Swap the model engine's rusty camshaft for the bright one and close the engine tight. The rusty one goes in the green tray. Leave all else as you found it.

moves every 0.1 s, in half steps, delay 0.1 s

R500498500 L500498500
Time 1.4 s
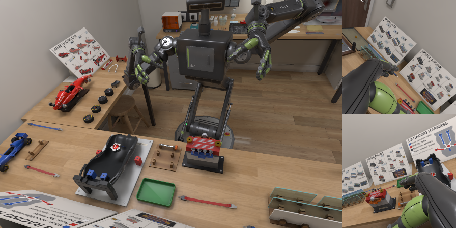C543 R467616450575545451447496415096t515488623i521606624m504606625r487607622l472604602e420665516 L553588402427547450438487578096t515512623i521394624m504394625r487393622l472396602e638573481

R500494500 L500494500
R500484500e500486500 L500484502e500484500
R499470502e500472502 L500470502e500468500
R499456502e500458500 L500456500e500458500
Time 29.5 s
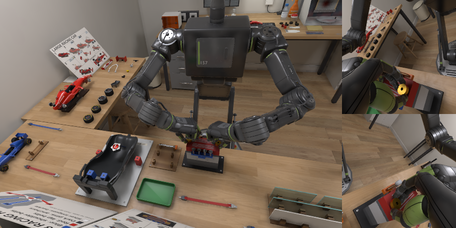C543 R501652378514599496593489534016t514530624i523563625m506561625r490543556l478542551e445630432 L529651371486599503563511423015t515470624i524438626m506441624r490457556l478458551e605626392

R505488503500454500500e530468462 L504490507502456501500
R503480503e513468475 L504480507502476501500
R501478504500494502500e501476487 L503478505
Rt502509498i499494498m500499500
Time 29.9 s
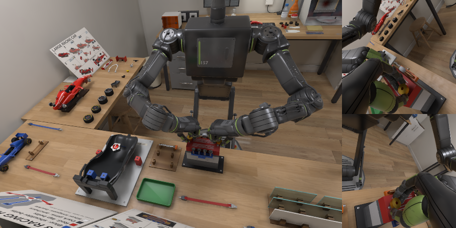C543 R502649378514599499584489553016t515531624i523563626m506560625r490543556l478542551e448624427 L530648372485599501578512438015t516469624i524437626m506442624r490457556l478458551e611627393

R498496500500500500500 L498496500
hold
hold
hold
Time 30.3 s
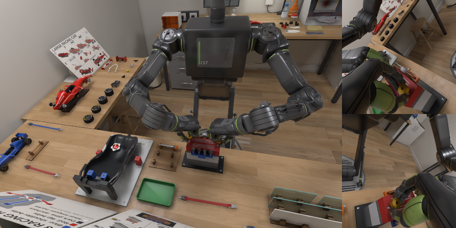C543 R502649378514599499584489553017t515531624i524563625m506561625r490543556l478542551e448624427 L529648371485599501578513438015t516469624i524437626m506442624r490457556l478458551e611627393

hold
L499496502
hold
L499498502
hold
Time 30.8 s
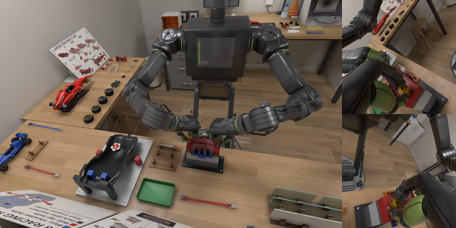C543 R502649378514599499584489553017t515531624i524563625m506561625r490543556l478542551e448624427 L529648371485599501578513438015t516469624i524437626m506442624r490457556l478458551e611627393

hold
R498484499e497482495 L502484500500498500500
R493472489500502500500e494464491 L506472492500492500500
R481478461500512500500 L518478471500472500500
R468494433500520500500 L528494452502450500500e541492507
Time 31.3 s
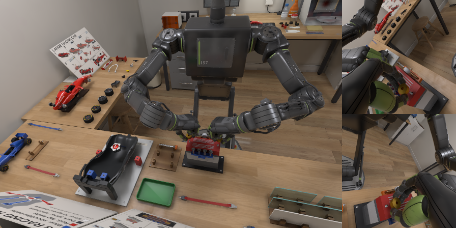C543 R500645374514599498586489549017t515531624i524564625m506561625r490543556l478542551e447618425 L531644368485599500583513446015t516469624i524437626m506442624r490457556l478458551e613625393

R464518424500524502500 L531512448504438499500
R467538430499528502500t501511497i499493498m500497499 L528526452504436499500t502486496i498511496
R477566452499528502500t501512496i499492497 L521546464502436501500
R485588473498526500500t501513496m499496498 L515560476502436500500
